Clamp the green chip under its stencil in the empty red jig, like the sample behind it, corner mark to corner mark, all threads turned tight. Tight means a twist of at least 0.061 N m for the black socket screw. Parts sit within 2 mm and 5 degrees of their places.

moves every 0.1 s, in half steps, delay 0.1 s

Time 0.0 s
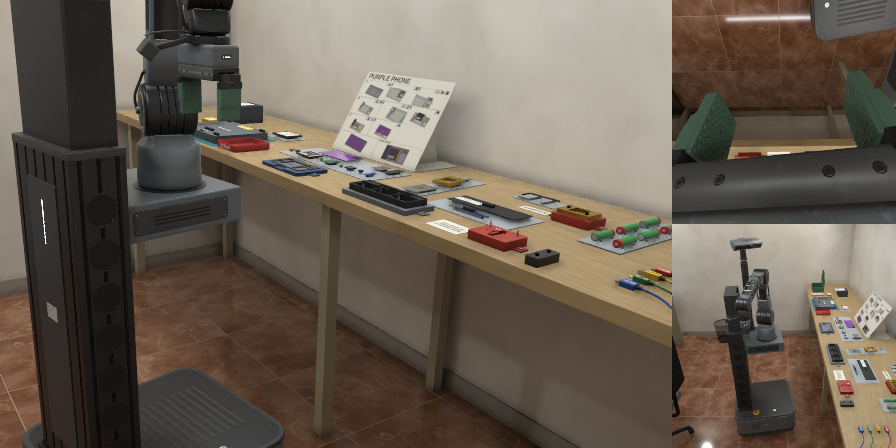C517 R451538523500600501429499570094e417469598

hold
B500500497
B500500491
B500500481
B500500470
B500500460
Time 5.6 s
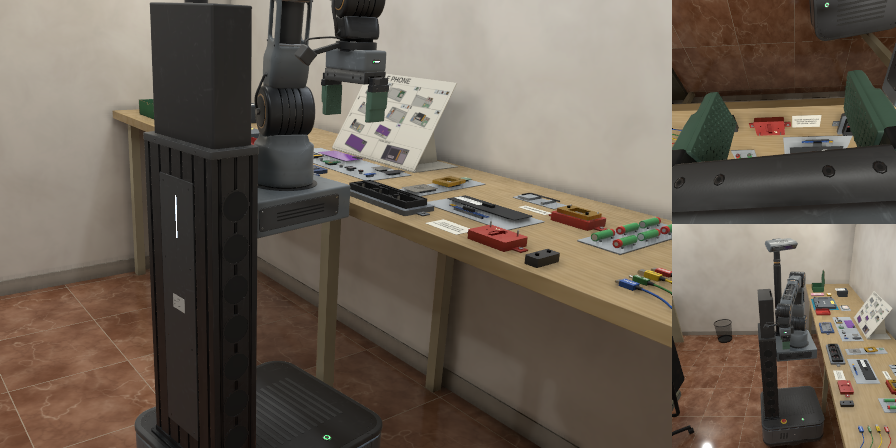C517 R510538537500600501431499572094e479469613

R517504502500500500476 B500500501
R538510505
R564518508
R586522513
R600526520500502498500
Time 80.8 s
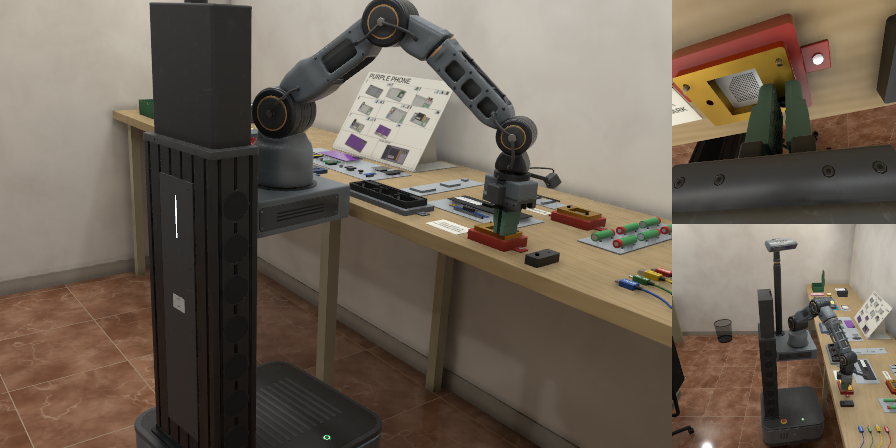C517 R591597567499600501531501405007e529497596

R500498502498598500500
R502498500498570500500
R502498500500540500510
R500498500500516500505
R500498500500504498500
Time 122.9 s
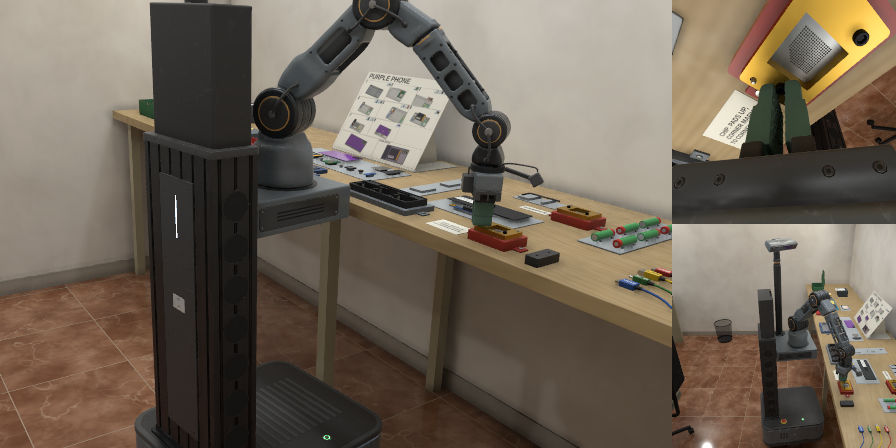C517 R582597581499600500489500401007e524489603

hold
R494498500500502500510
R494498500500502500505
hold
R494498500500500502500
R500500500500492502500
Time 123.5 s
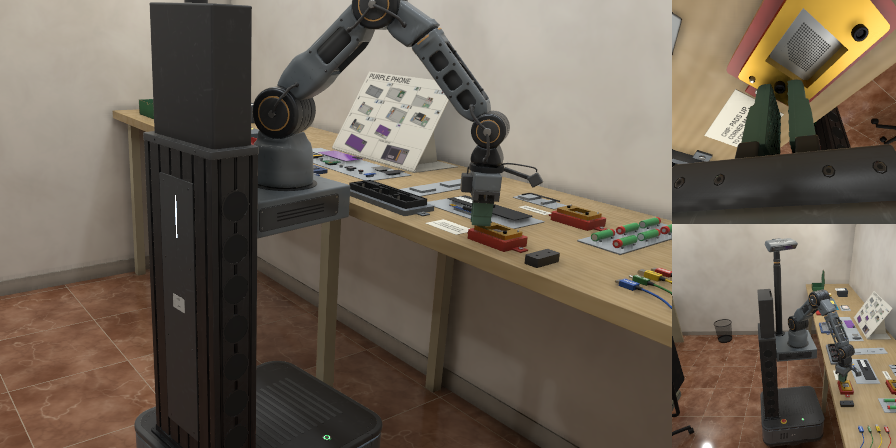C517 R581597581499600500488500401012e524489603

R503502495500454500500
R501500489500410500500
R502498485500388500500
R507500486500384500500
R510500489500382500500
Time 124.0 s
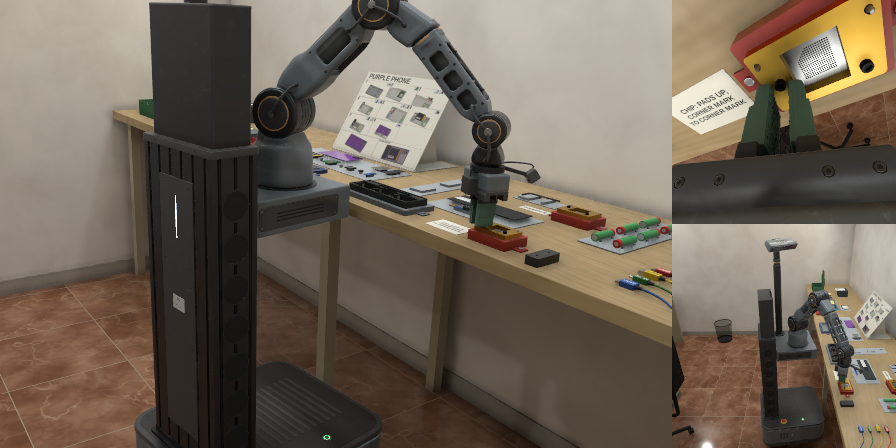C517 R582597579499600500550501413012e525490602

R512500491500382500500
R513500493500382500500
R514500497500382500500
R513500501500382500500
R513500503500382500500
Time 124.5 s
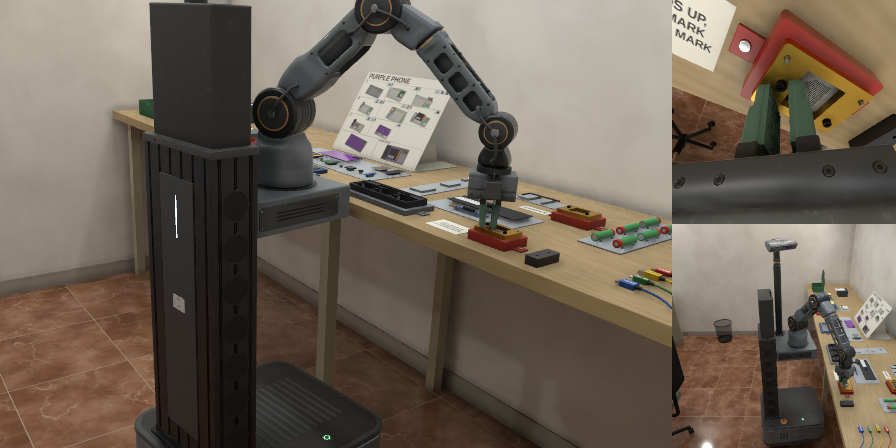C517 R585597577499600500600501502012e526491601

R514500505500382500500
R512500507500388500500
R508500508500414500500
R505500505500446500488
R502500501500474500500
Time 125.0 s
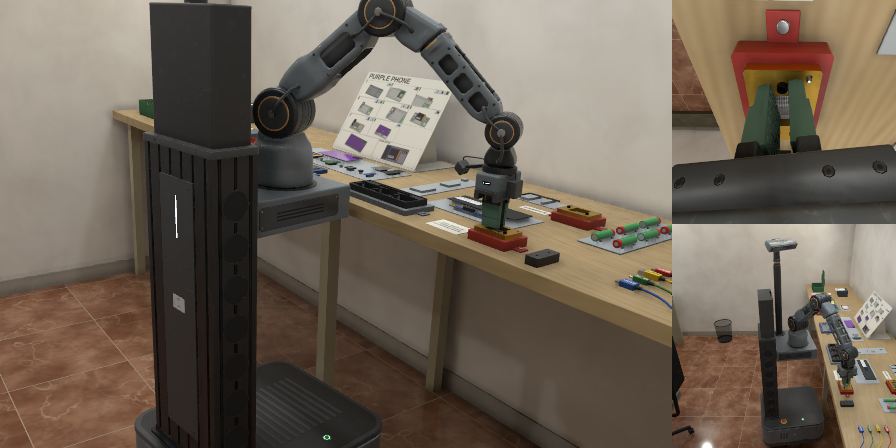C517 R588597578499600500560500580012e528492602

hold
hold
hold
hold
R497498497500508500500
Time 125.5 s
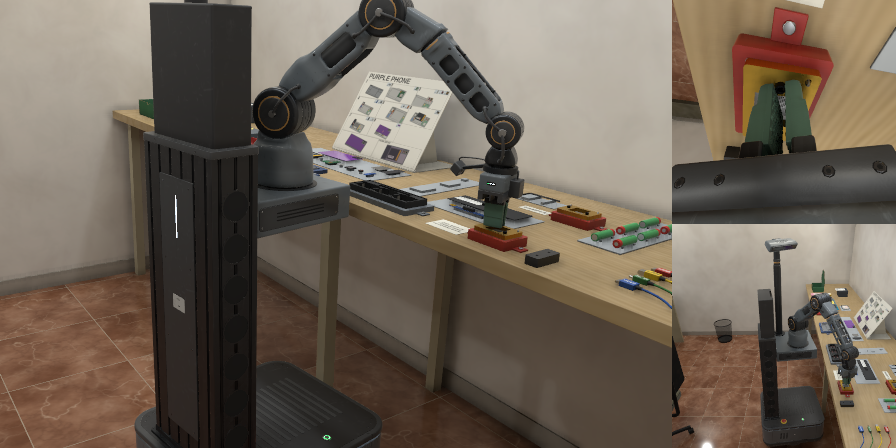C517 R588597579499600500554500584007e528493602

R494498493500548500500
R489498490500590500500
R485498491500614500500
R483498492500618500500
R483498496500618502500
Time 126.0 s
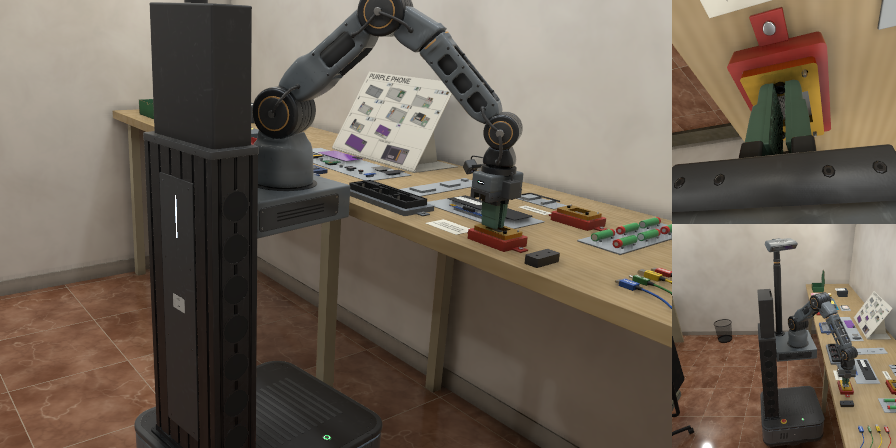C517 R587597577500600500593500535007e527492601

R483498498500618502500
R482498503500620502500
R483498504498620500500
R485498508500618500500
R486498510500618502500
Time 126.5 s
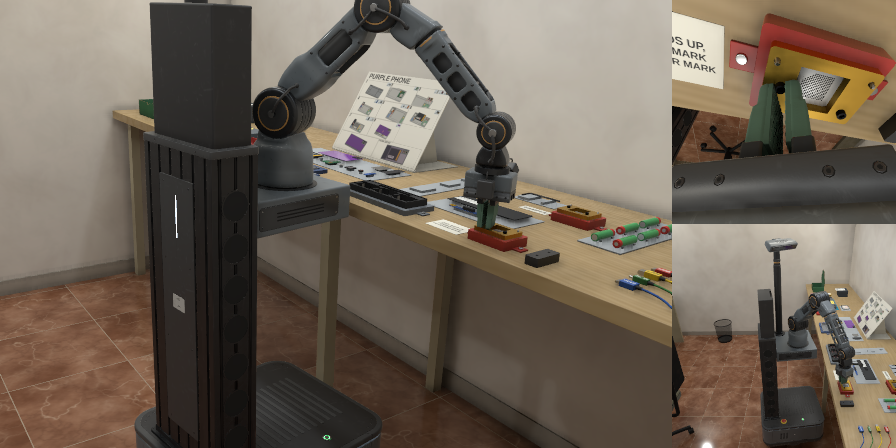C517 R583597578500600500577500436007e525490602

R488498511500620502500
R491498513500614502500
R494498510500588500500
R496498507500556500510
R497498503500528500505
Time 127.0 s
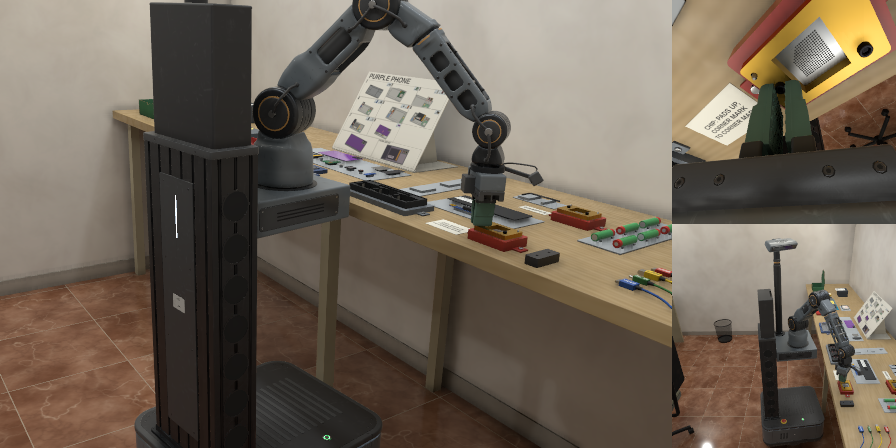C517 R582597581499600500497500400007e524489603

R496498501
hold
hold
hold
R500500500500492500500
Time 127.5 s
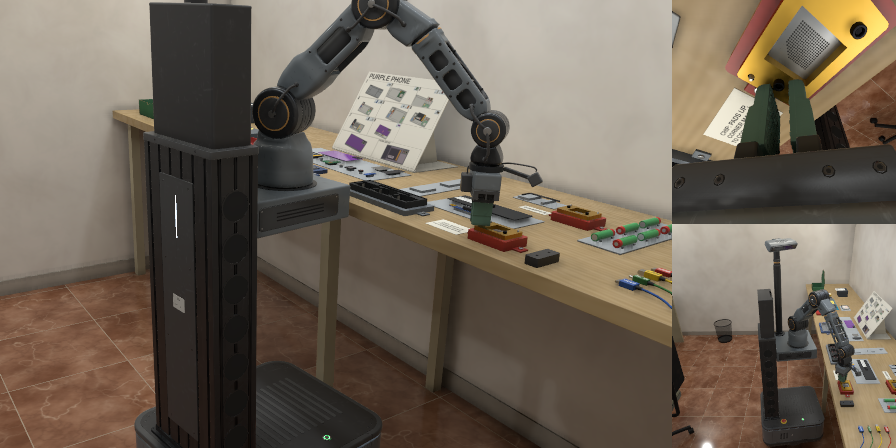C517 R581597581499600500489500401012e524489603

R500500494500454500500
R501500489500410500500
R503500487500388502500
R505500486500384502500
R509500487500382500500
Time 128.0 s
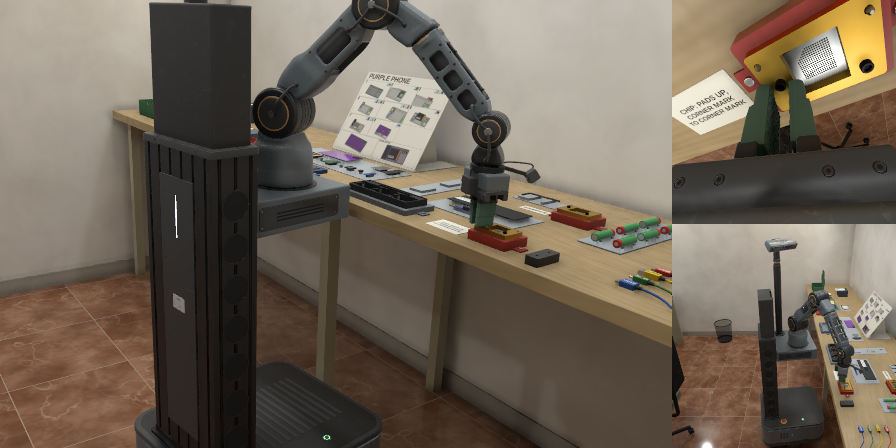C517 R582597579498600500550501413012e525490602

R512500491500382500500
R513500495500382500500
R514500497500384500500
R514500498500384500500
R513500503500382500500
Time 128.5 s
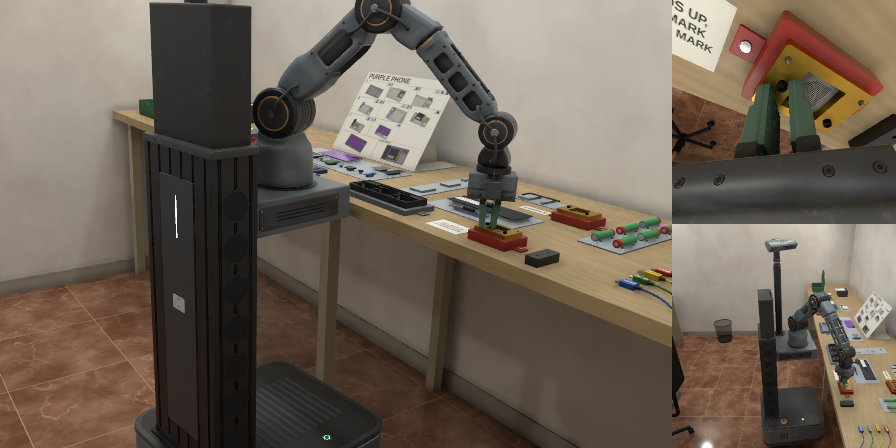C517 R585597577499600500600501501012e526491601

R514500507500382500500
R512500507500388502500
R508500506500414502500
R505500505500446500500
R501498504500474500500
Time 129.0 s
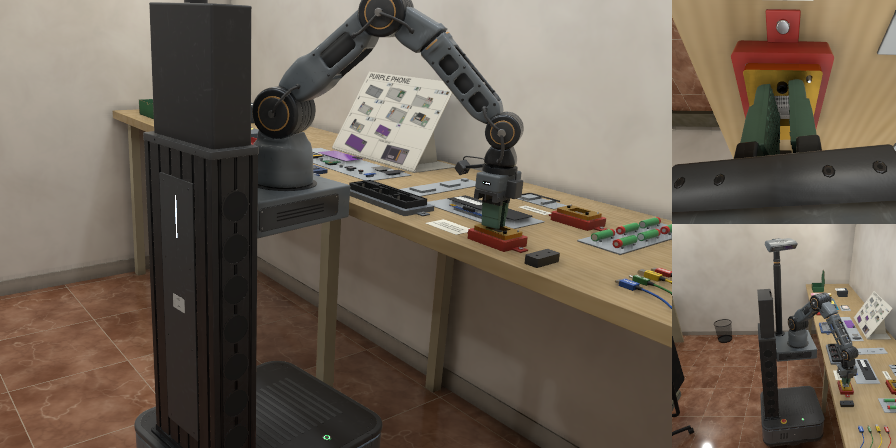C517 R588597578499600500560501580012e528492602

hold
R500500500
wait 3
R500500500500500500488
hold
hold
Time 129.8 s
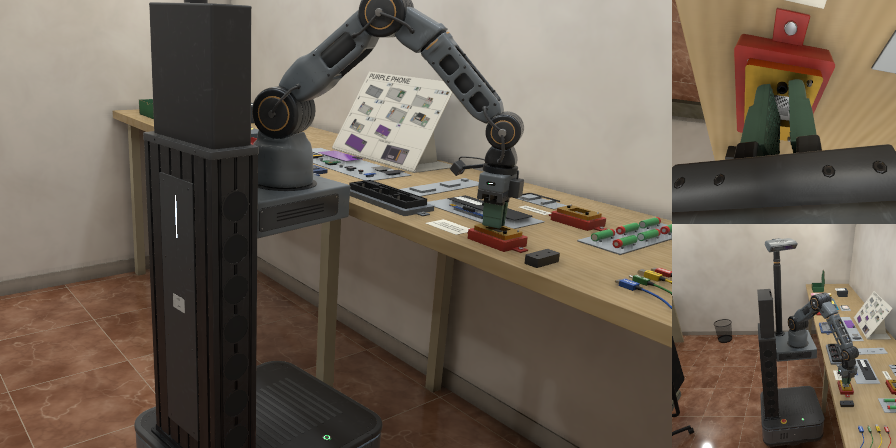C517 R588597578499600500554501584012e528493602

hold
hold
hold
R497500495500526500500
R492500492500570500500
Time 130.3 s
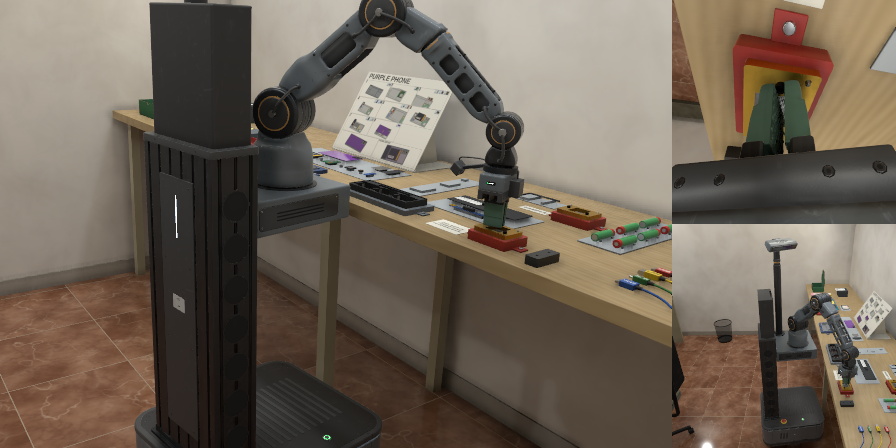C517 R588597579499600500559501580006e528492602

R487500491500604500500
R485500491500616500500
R484500494500618500500
R483500496498618500500
R481500499498618500500
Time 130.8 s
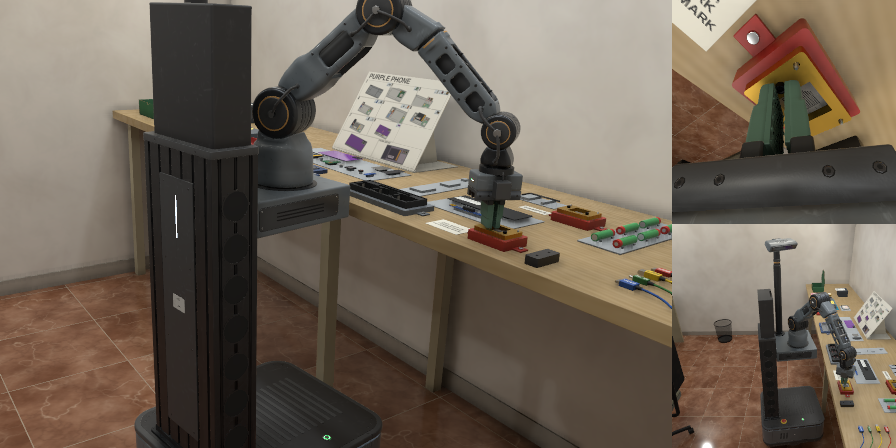C517 R585597577500600500600500494006e526491601

R482500503500620500500
R483500504500620502500
R485500508500620502500
R489500513500618502500
R493500514500618500500
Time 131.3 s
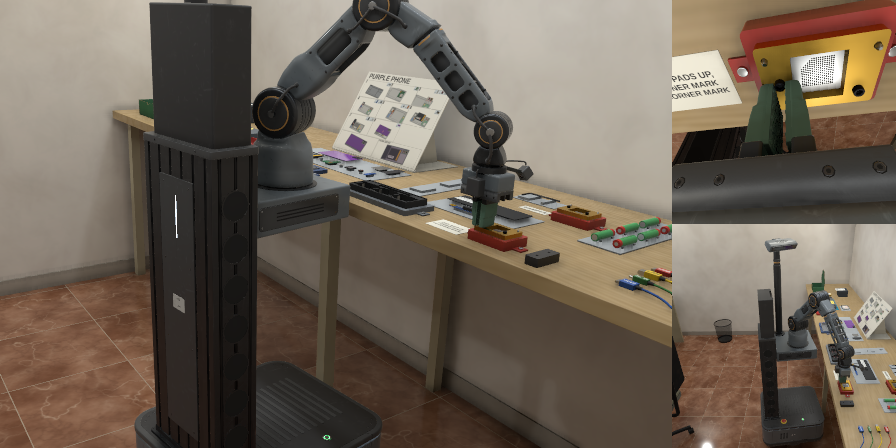C517 R582597579499600500543500410007e524489602

R497500513500600500500
R498500509500570500500
R499500504500540500510
R500500502500518500505
hold
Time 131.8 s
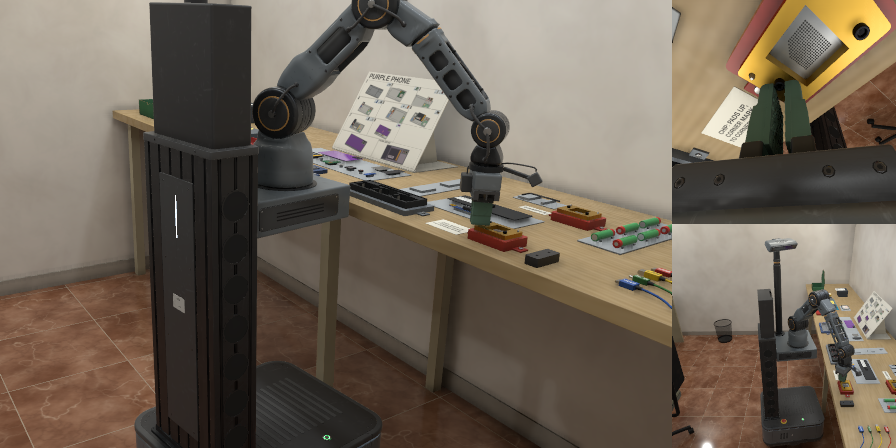C517 R581597581499600500489500401007e524489603

hold
hold
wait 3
R500484500
R503466497500500500540
R522446490500500500540
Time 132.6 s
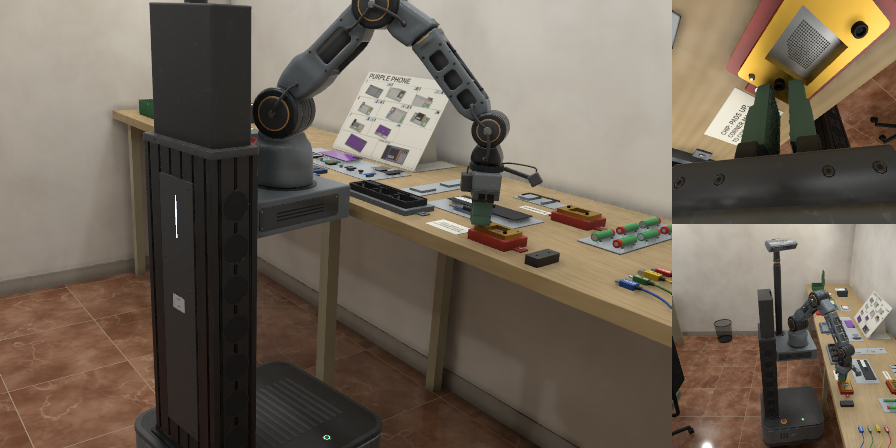C517 R581595581499600500489500401012e523487604

R545436480500500500540
R563438474500500500540
R567450471500500500540
R554464476500500500540
R535476485500500500540
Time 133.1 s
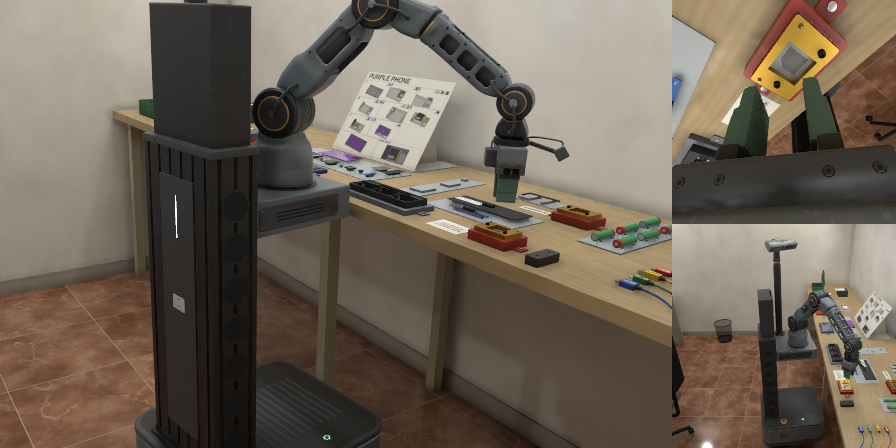C517 R595580575499600500489500401041e526491602

R517488494500500500540
R508496498500500500539
hold
hold
hold
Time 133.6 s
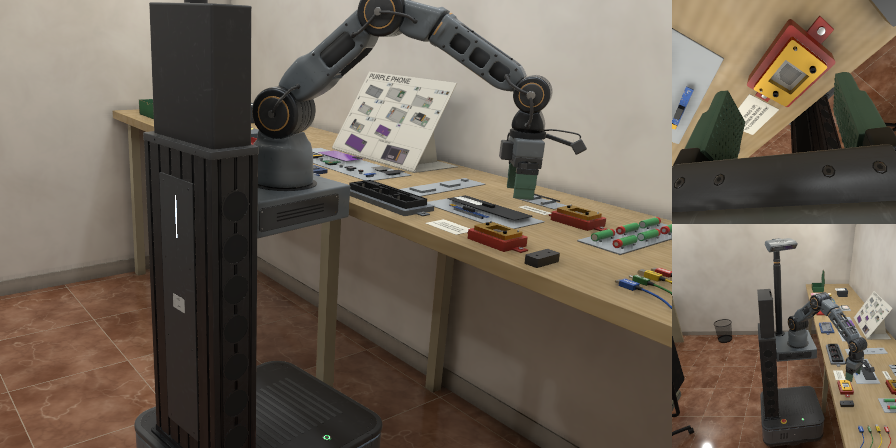C517 R598578574498600500489500401086e527492602

hold
hold
hold
hold
hold
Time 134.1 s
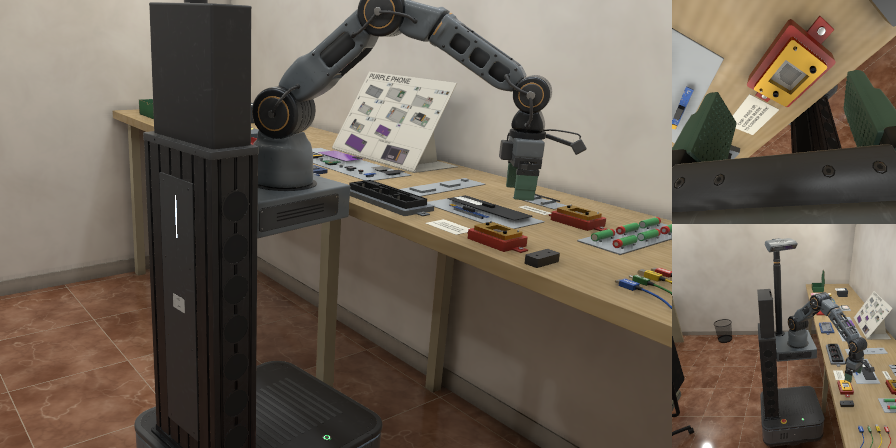C517 R598578574498600500489500401094e527492602

hold
hold
hold
hold
hold
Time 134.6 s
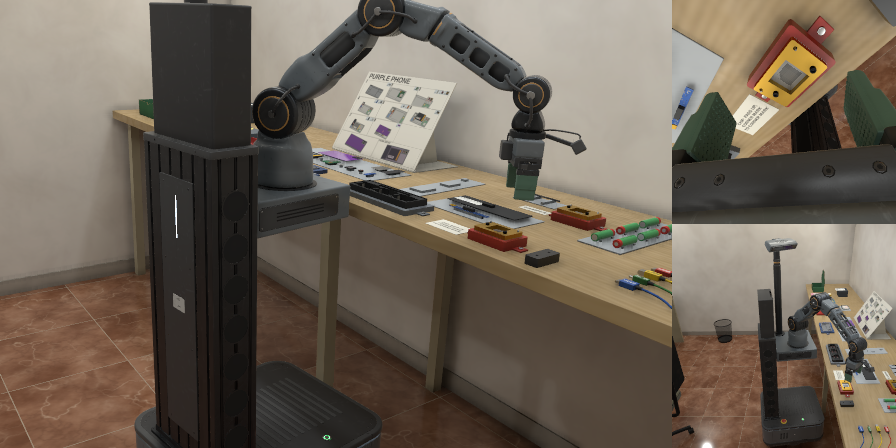C517 R598578574498600500489500401094e527492602

done
